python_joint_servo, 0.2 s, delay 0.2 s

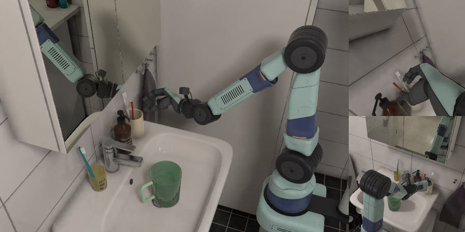R joints 15 10 13 129 25 -38 50, 563 -49 184, 86 32 -40, 40 -90 15, 26, tips 15 26 125, 24 67 125, 6 67 125, -10 40 66, -21 39 60. Camera 110 918 1015, 26 -72 -64, -94 -34 0
arm.servo_j([0.267, 0.171, 0.227, 2.251, 0.428, -0.668, 0.871])
arm.gripper.move(0.026)
arm.move_thumb(0.015, 0.026, 0.125)
arm.move_index(0.024, 0.067, 0.125)
arm.move_middle(0.006, 0.067, 0.125)
arm.move_ring(-0.010, 0.040, 0.066)
arm.move_little(-0.021, 0.039, 0.060)

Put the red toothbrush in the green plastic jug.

arm.servo_j([0.296, 0.239, 0.222, 2.233, 0.321, -0.709, 0.942])
arm.move_thumb(0.015, 0.027, 0.125)
arm.move_middle(0.006, 0.068, 0.125)
